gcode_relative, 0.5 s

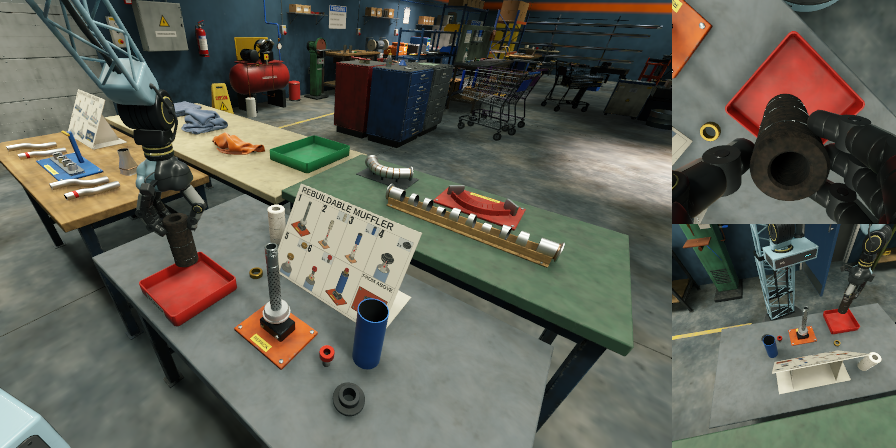R 607 174 257, -1 0 -100, -40 92 0, 53, tips 0 -35 176, 30 27 177, 0 41 179, -30 28 177. Base. Camera 136 -439 702, 79 30 -54, 38 -92 4

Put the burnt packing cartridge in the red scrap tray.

G91 G1 X1.4 Y22.7 Z-60.0 A0.0 B0.0 C0.0 S38.2
M100 (index) 0.0 -0.9 -0.3
